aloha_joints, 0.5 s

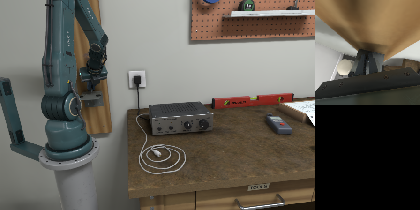R joints -14 10 137 -29 3 -39, 331 221 1008, 30 57 -76, 88 -47 0, 9. Camera -396 -538 1271, 82 46 -34, 48 -88 -3
[-0.240, 0.172, 2.399, -0.507, 0.053, -0.682, 0.08]

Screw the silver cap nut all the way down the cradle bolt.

[-0.560, 0.094, 2.475, -0.038, -0.128, -0.051, 0.07]
